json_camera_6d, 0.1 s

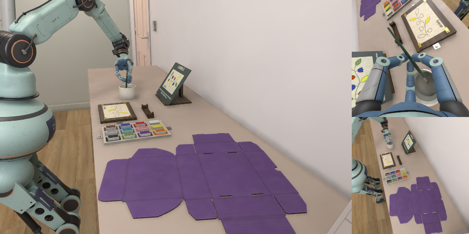R -244 -189 1371, 23 86 -46, -62 49 61, 10, tips 0 -13 146, 10 6 145, -12 7 147. Base. Camera 418, 0 -94 -35
{"arm": {"position": [-0.244, -0.189, 1.371], "rotation": [-0.750, -0.150, -0.645, -0.622, 0.493, 0.608], "gripper": 0.010, "thumb": [0.000, -0.013, 0.146], "index": [0.010, 0.006, 0.145], "middle": [-0.012, 0.007, 0.147]}, "base": [0.000, 0.000, 0.000]}

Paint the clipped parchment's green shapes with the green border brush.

{"arm": {"position": [-0.230, -0.190, 1.372], "rotation": [-0.750, -0.151, -0.644, -0.622, 0.492, 0.609], "gripper": 0.000, "thumb": [0.000, -0.012, 0.146], "index": [0.006, 0.003, 0.143], "middle": [-0.009, 0.007, 0.146]}, "base": [0.000, 0.000, 0.000]}
